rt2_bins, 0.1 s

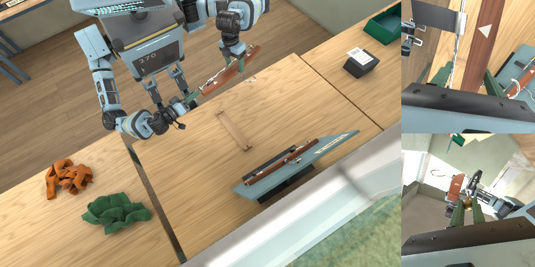R 488 49 285, -27 96 0, -70 -19 -69, 17. L 458 266 293, 20 5 -98, 94 27 21, 68. Base. Camera 1051 -110 1074, -43 10 -90, 46 88 -12

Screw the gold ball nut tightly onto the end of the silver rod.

0 128 129 127 128 128 128 255 128 128 128 128 128 128 190 128 128 128
